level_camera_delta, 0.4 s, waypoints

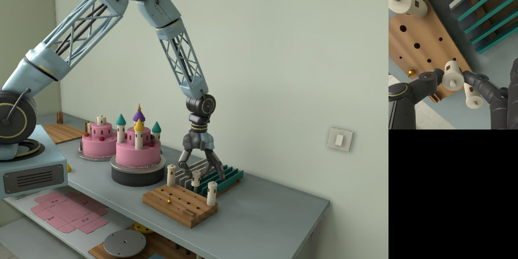R 42 524 1125, 1 100 0, 97 -1 25, 26, tips 0 -26 175, 30 105 172, 0 23 177, -30 96 175. Base. Camera 658, 2 29 96, 100 -6 0

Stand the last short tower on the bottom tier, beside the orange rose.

R435439513500505500485t500514495i500504497m500478492r500499500
